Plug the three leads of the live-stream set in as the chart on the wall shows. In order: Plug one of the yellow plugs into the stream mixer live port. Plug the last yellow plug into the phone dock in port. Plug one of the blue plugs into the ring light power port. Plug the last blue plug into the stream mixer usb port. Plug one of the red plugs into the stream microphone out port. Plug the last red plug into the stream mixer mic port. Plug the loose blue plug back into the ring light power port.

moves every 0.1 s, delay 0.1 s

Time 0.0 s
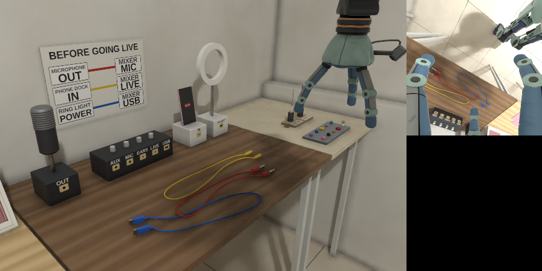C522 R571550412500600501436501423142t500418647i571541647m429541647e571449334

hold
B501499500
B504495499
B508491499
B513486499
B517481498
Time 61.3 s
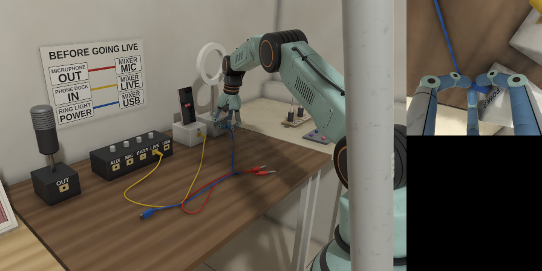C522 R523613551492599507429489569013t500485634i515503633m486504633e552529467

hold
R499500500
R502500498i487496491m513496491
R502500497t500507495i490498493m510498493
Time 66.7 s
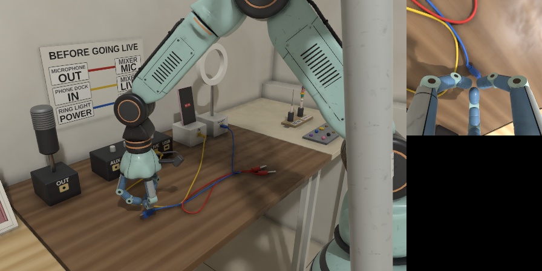C522 R464614420500600500454500411009t500487632i511506632m489506632e528495408

R505504505500514500500t500501499i498499499m502499499
R504504504500512500500t500498501i502501502m497502502
R504505503500511500500t500497502
R503505502500508499500
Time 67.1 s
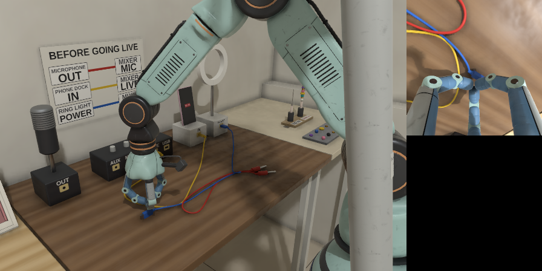C522 R465616422500600500437499422005t500489632i509505631m491505631e528495409

R502505502500505499500
R501505501
hold
hold
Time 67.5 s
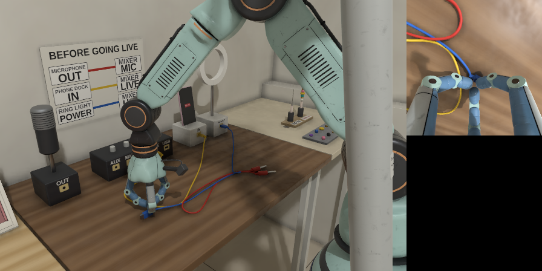C522 R466618422501600500432500427008t500488632i510506632m489506632e527496410

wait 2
R499501500
R500502500
R500503500
hold
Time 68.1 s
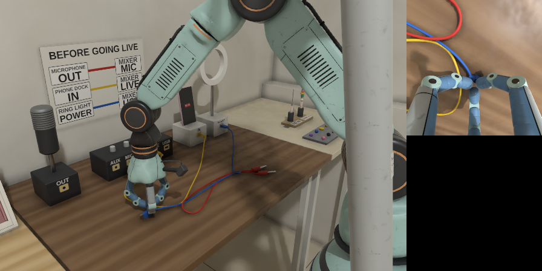C522 R466619422501600500432500427008t500488632i511506632m489506632e526496410

R500502500
R500502500
R500500500
hold
hold
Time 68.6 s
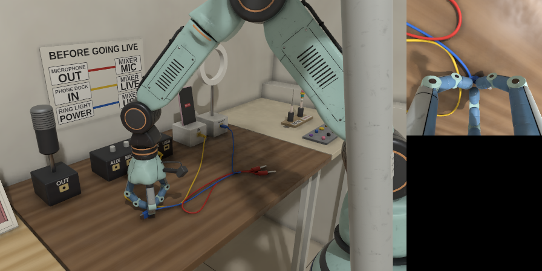C522 R466619422500600500432500427008t500488632i510506632m489506632e526496410

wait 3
R501500499501501501500
R503501498
R504501497
R504501497i500500501
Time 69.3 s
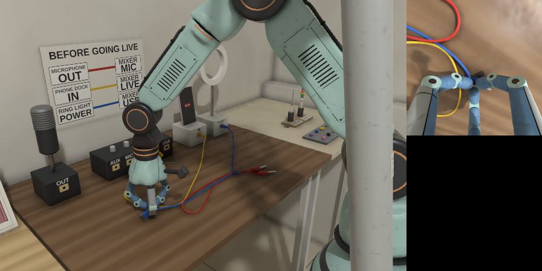C522 R467619422500600500431500427008t500488632i510506632m489506632e527495409

R504501496
R504502496i501500502
R504502496
R504502496i501501502m501500500
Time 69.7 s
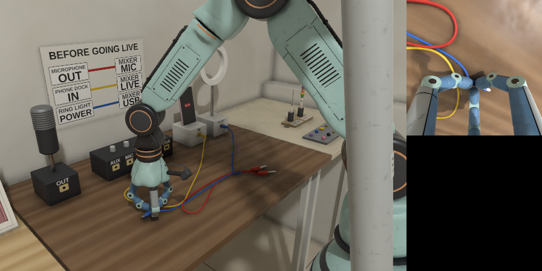C522 R469619420499600500431500427008t500488632i511506633m489506633e528495409

R503503497498500498500
R503502498496500496500i500500499
R503502498495500494500
R502502498494500494500i498499499m500499500
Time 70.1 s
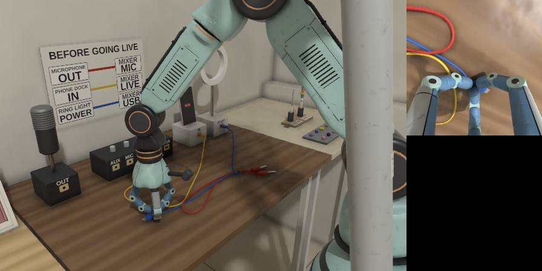C522 R471620419505600496431500427008t500488632i511506633m490506632e526496409

R501501498495500495500t500503498i494497496m504497497
R501501499497500497500t500506496i491495494m507496495
R500501500t500508495i490494492m509495493
Ri492495495m507496496
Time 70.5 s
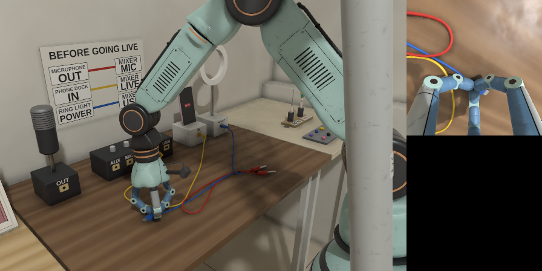C522 R471620418510599491431500427000t500492630i506503630m493503629e525498411

Rt500504498i493496496
Rt500498503i503502503m498502504
Rt500498502m498502503
hold
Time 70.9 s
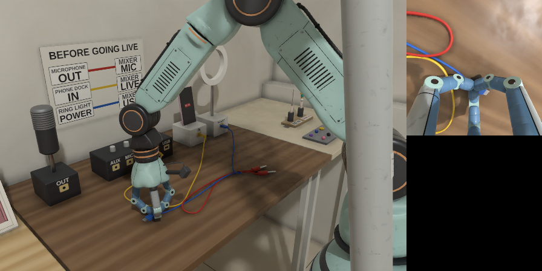C522 R471620418509599491431500427000t500491632i507503631m493503631e525498411

hold
R499501501m498502502
R498501502m497502502
R497501503501500501500
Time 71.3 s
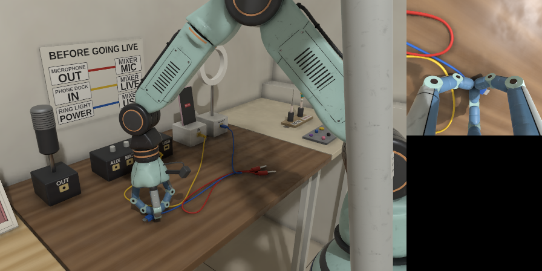C522 R470620419509599491431500427003t500490632i508504632m493505631e524498411

R497501502502500502500m497501502
R498501501503500503500i500501501m497501502
R499501501503500503500t500496500i504503501m494503502
R499501501503500503500i505504501
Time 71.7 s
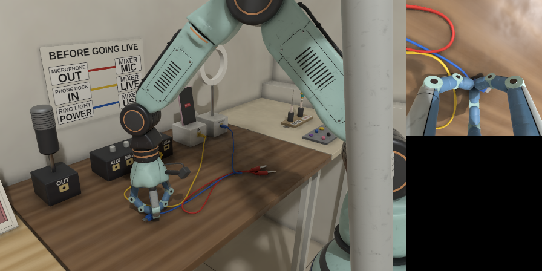C522 R469620419506600494431500427005t500489632i509505632m490506632e525497410

R499502502502500502500i505504501m494503502
R498502503t500495500i508506501m491505501
R498502504500500499500i508505501
R499502503499500499500i507505501m498501499
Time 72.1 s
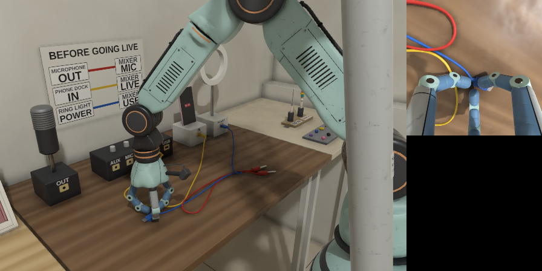C522 R469621421504600496431500427021t500483632i516509632m482510634e525497410

Rm502499499
hold
Ri502501502
hold
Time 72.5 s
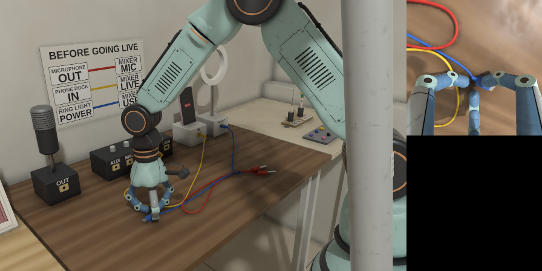C522 R469621421505600495431500427023t500482632i518512632m483509633e525497411

R500501499499500498500i501500502
R502501497496502495500i500499503
R504502496494502494500
R504502497496501496500i500499502
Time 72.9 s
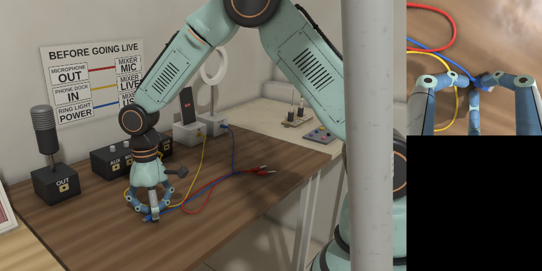C522 R469621420509599491430500428022t500482632i517511632m484509633e524498411

R504503498498501498500
R502503499499500499500
R500501500499497499500i499499501
R499499501499492499500i498499499
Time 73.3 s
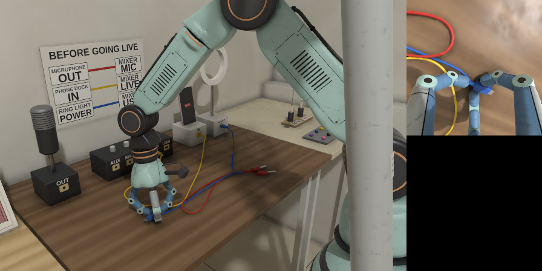C522 R471622419512599488430500428022t500482632i518510634m484509633e523500412

R499500501499490499500
R500500500
hold
hold
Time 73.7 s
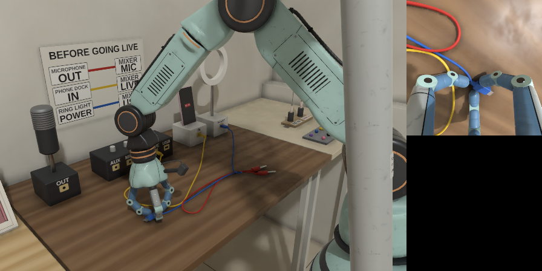C522 R471622419514598488437500422021t500482632i516509633m484509633e522501412

hold
R500500500499503499500
R500499500499505498500t500504500i495498499m504498500
R501499501499504499500
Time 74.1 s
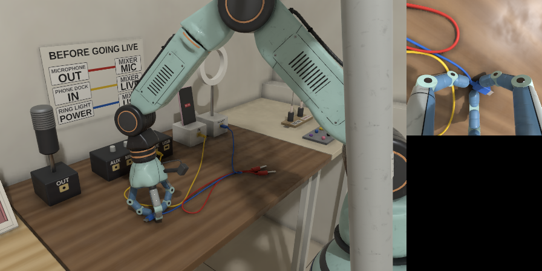C522 R471621419515598487435500424021t500482632i516509633m484509633e522501412

R500500500t500502500i498499500m502499500
Rt500500499i497499498m502499498
R500501500501500500500t500499499
R501502500504500504500
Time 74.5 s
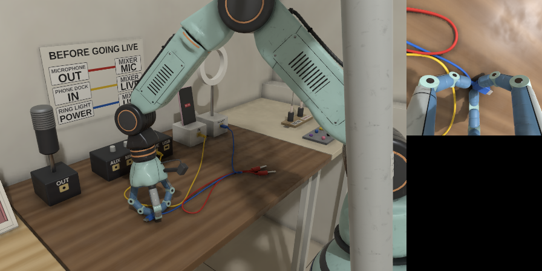C522 R471621419515598486433500425016t500485632i514508633m485508633e522501412

R502502499508500508500
R502503498510500510500i497499498
R502503498509500510500
R501502499505500506500t500501500m503499499
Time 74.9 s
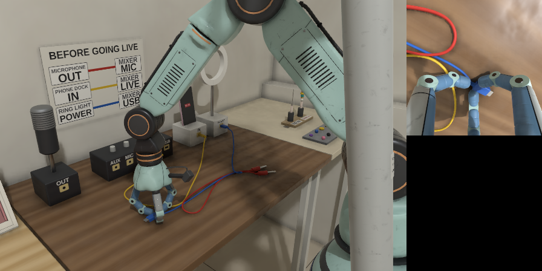C522 R471622419503600498433500426017t500484631i514508632m485507632e525497410

R500502499
R500502500
hold
hold
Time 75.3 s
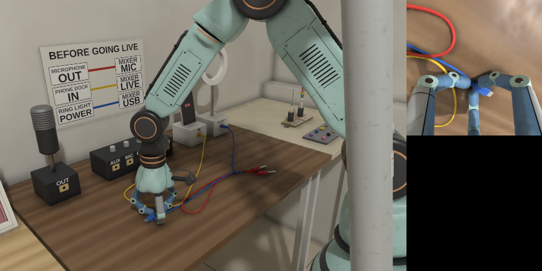C522 R471623419500600500433500425016t500484631i514508632m485507632e527495409

R500500500t500501500i496498498m504499498
R500496501t500504499i492496496m508497496
R502489506500502500500t500506497i489494493m511495493
R504482513500506500500
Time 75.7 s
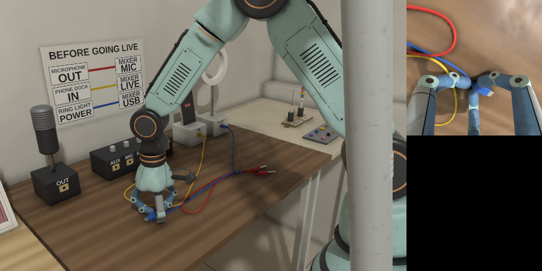C522 R471620420500600501432500426015t500486631i514507633m485507632e529494409

R506478523500513500500i489495492m511495493
R508479533500519500500t500505497
R510487537500523500500
R511494539500526500500
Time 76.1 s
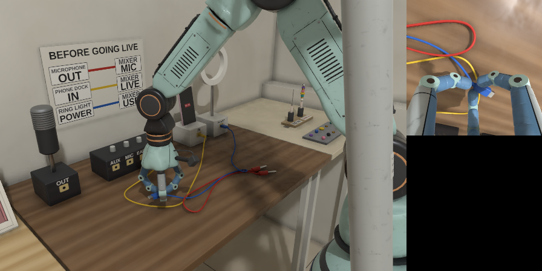C522 R475612433499600500415500447014t500487631i514505632m485506632e535491412

R510497539500527500500
R511498539500527500500
R511499540501527500500
R511499539501527499500
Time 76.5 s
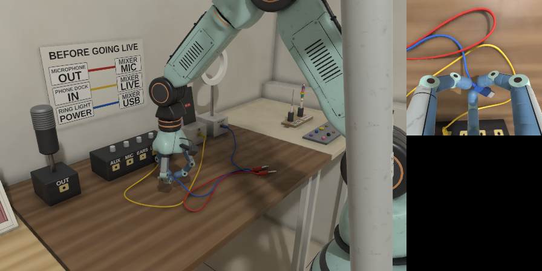C522 R479611449499600500402499480014t500487631i514505632m485506632e536492417

R510498539500527499500
R510498538500526500500
R511499538501526500500
R510499540501527500500
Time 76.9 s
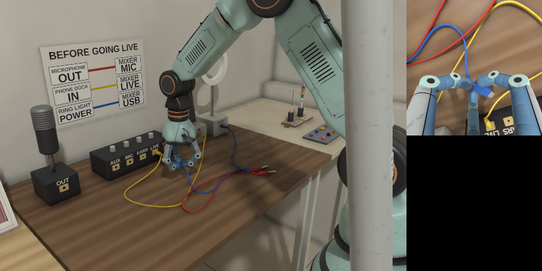C522 R484610468500600500403500526014t500487631i514505632m485506632e537495425

R505500542501527500500
R499503542500526500500
R491505539500521500500
R485506533501515500500
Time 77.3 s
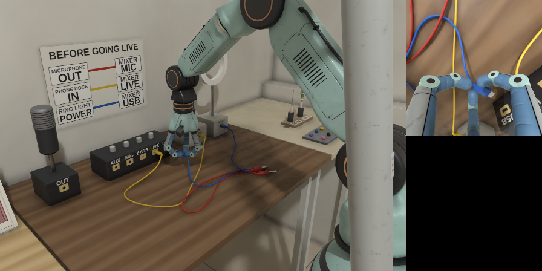C522 R484611486499600499420500560014t500487631i514505632m485506632e535502434

R484506524501510500500m512497493
R487505515501505500500
R494503506
R498501501
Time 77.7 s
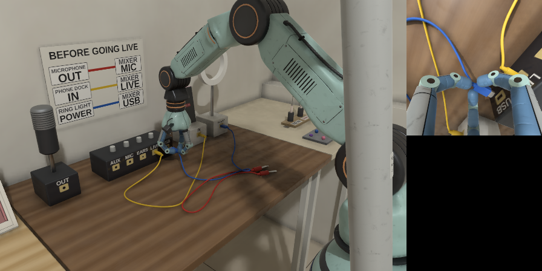C522 R478613493500600500427500568014t500487631i514505632m485506632e531509439

hold
hold
R499500503499500500500
R497501505498500499500
R495501506498500499500
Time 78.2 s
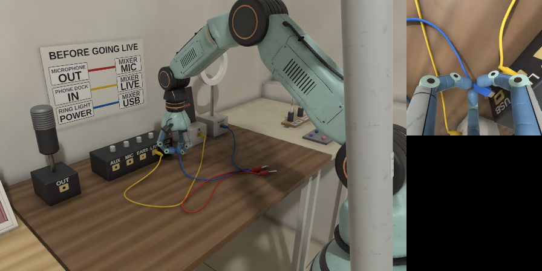C522 R478613494500600499426500568014t500487631i514505632m485506632e530511440

R494501505
R496500504
R497500503
R498500502
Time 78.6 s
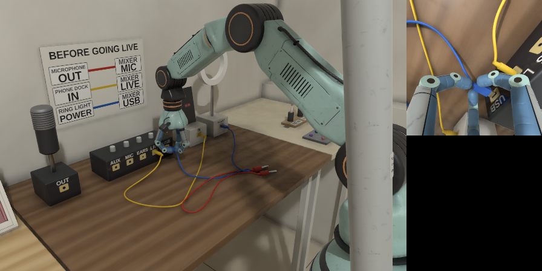C522 R476613496501600498426502568014t500487631i514505632m485506632e529513441

R499501501
hold
Rm512498493
Ri488498493
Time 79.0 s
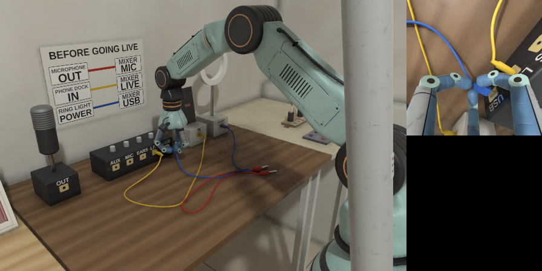C522 R476614496501600498426502568013t500487631i514505632m485506632e529514441

R499499501
R498499502
R497499502
R497498502501500501500
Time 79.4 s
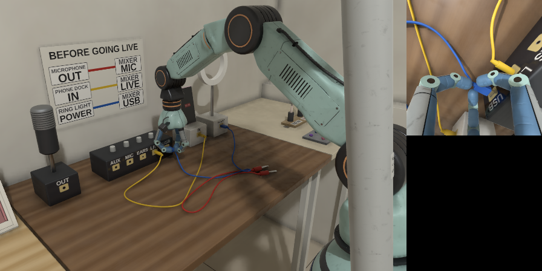C522 R475613497501600498426502568013t500487631i514504632m485506632e528514441

R497497503503500503500
R497497503505500505500
R496498503505500505500
R495498504505500505500
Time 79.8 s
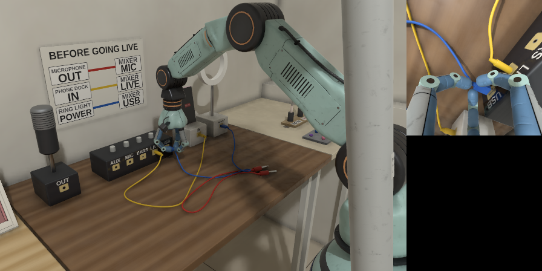C522 R475613497496600502426496568013t500486631i514504632m485506632e530511440

R495498505504500504500
R495498505503500504500
R495499504
R494499505
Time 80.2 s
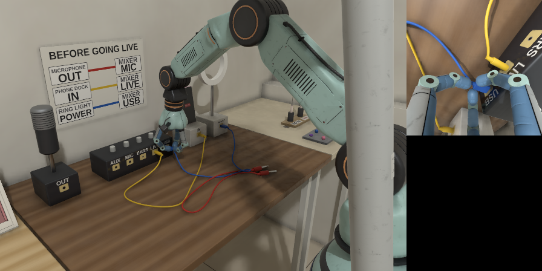C522 R474612498491599507427489567014t500485631i514504632m485505632e531509439

R494499505501500501500
Rt500507496i488501494
hold
hold
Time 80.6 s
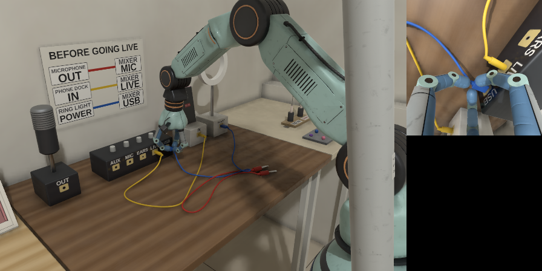C522 R473612498491599507427488568015t500484632i514503632m485504632e531509439

R500499501
R504500497t500506496i492499495m508499495
Rt500501499i497500498m503499498
R502500498t500496501i501498500m499499500
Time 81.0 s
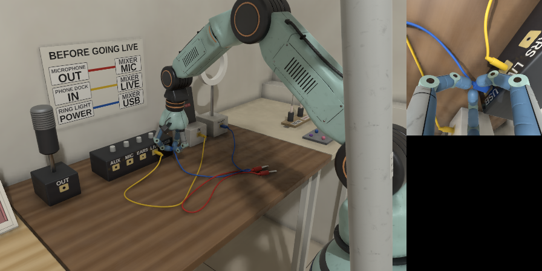C522 R474612498490599508427487567013t500487630i514505633m485506632e532508438

Rt500493502i503500500m497500500
Rt500495501
Ri503503500m498502500
Rt500499500i501504500m499503500
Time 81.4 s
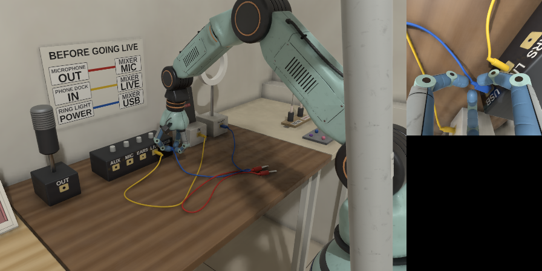C522 R474612497490599508427487567020t500481632i517505633m483506632e532507438

Rt500500501i500504500m500503500
Ri500503500
R501499500m500502500
R502497499i500501500
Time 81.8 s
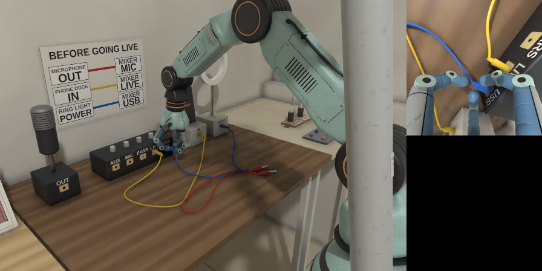C522 R475612497490599508427487567023t500480633i517509633m483509632e532507438

R504489497499501499500
R506482494499502497500t500498500i501501500m499501500
R511479489498505496500
R517479483496509496500t500499500
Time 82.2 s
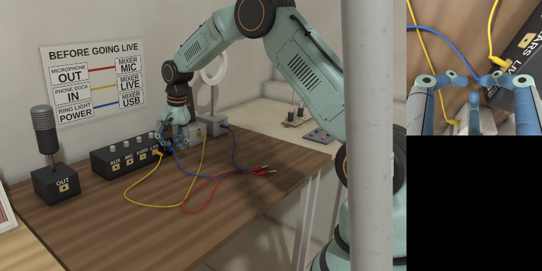C522 R477607495493599507428490569024t500480633i518510633m482510632e533505436

R526483479495515496500
R533489476495521496500
R536496479497525497500
R535502484498527499500
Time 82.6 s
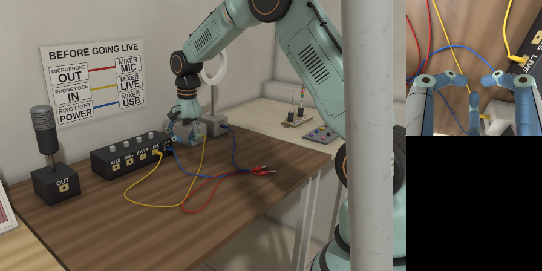C522 R491601485499600502453498588026t500479633i518510633m482511632e542495429

R535505488499528499500
R534506490499528499500
R534507491499528500500
R534507490500527500500
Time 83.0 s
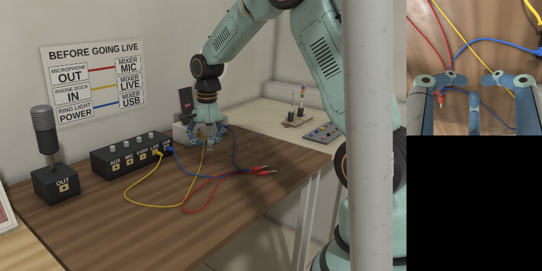C522 R505603481499600500489500599026t500479633i518510633m482511632e547490426

R534507490500527499500
R534507490499527499500
R534507491500528500500
R534507491500528500500
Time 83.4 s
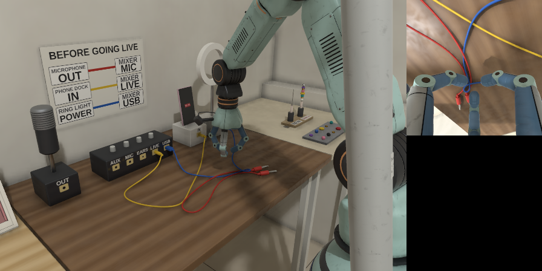C522 R522607476499600500536500593026t500479633i518510633m482511632e554485421

R534507490500527499500
R534507490500527499500
R534507491500527499500
R533506491500526500500
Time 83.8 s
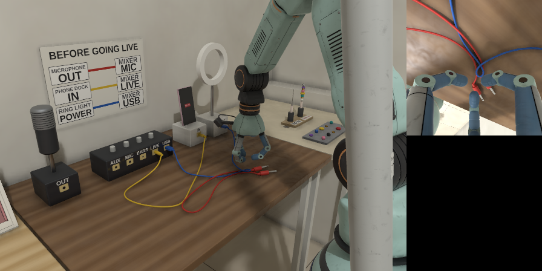C522 R535610472499600501567500574026t500479633i518510633m482511632e558483419

R528505492500523500500
R524505493500519499500
R517504495500513499500
R512502497500509499500
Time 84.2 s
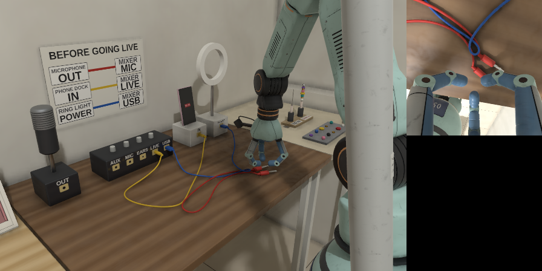C522 R547612469499600501588500547026t500479633i518510633m482511632e562482417

R506501498500505500500
hold
hold
hold
R498501501501501500500t500499500i501501500m499500500
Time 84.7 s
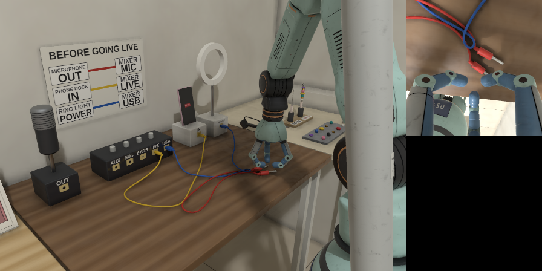C522 R549612469499600501590501543026t500479633i518510633m482511632e562481417

R497502502503502501500
R496503502505504502500
R494504502507505503500
R492506503509506503500
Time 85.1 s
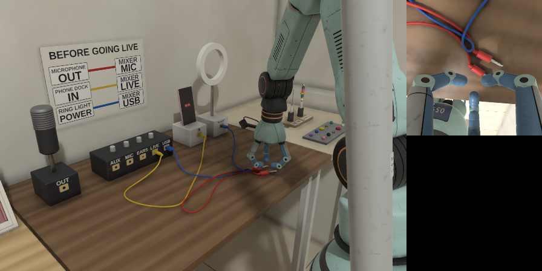C522 R547613470497600506592500539027t500478633i519511633m481511633e562481416

R492508503509506503500
R493511502508505502500
R495513502506504502500
R497511501503502501500
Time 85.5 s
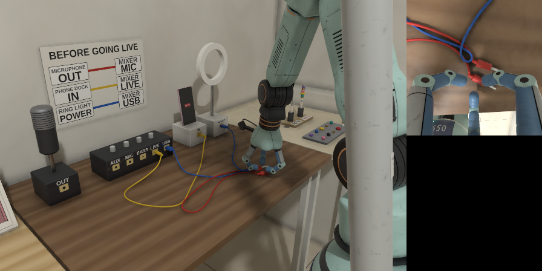C522 R544618471494598519595499531028t500478633i519511633m481511633e560482418

R499508500
R500506500501500500500
R500505500
R499504500
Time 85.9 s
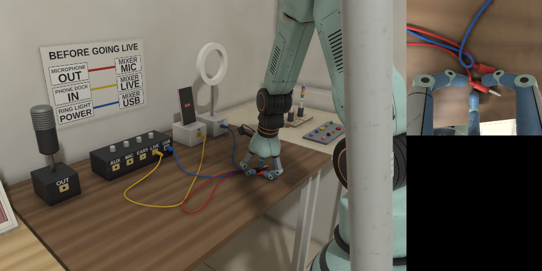C522 R544621471494598521595499530028t500478633i519511633m481511633e559484420

hold
R500501500
hold
hold
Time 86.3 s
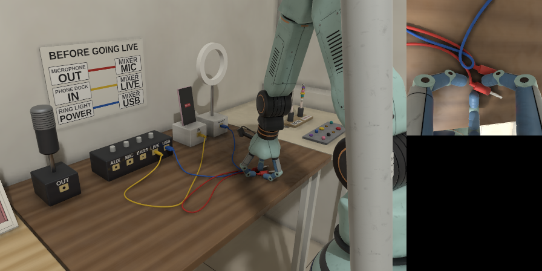C522 R543622471494598521595499530027t500478633i519511633m481510632e559484421

hold
R500501500m500501501
R500502500
R500500500
hold
Rm499502501
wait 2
Rm498501501
Rt500501500i499499500m500500501
R500501500t500502499i498499499m501499499
R500502500500501501500t500504498i494497497m505497497
Rt500506497i492495495m508495495
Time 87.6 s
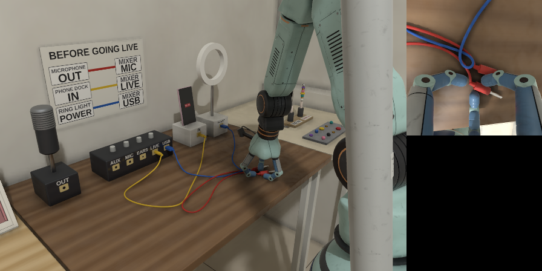C522 R544622471494598521595499530026t500479633i518511633m482511632e559484421

Rt500507496i491495494m509494494
Rt500506497i493496496m508495496
Rt500505498i493496496
Rt500504499i493497497m508497497
